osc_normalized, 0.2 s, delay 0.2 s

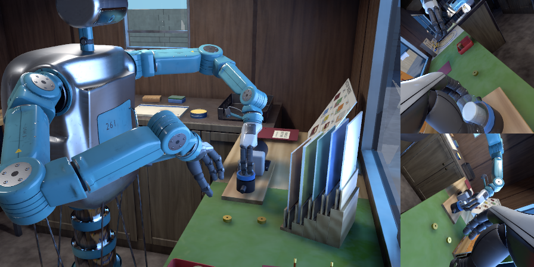R 470 -169 185, 34 15 -93, 0 99 16, 50, tips 15 14 124, 21 79 125, 4 79 125. L 495 146 96, 0 0 -100, -15 99 0, 47, tips 14 -15 124, 21 -78 125, 4 -76 125. Base. Camera 692 -978 602, -28 90 -33, 96 29 -2

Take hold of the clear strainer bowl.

[0.000, 0.000, 0.000, 0.000, 0.000, 0.000, -0.05, 0.000, 0.000, 0.000, 0.000, 0.000, 0.000, 0.000, 0.000, 0.000, 0.000, 0.000, -0.007, 0.000, -0.009, -0.571, 0.34, 0.000, 0.000, 0.000, 0.000, 0.000, 0.000, 0.000, 0.000, 0.000, 0.000, 0.000, 0.000]
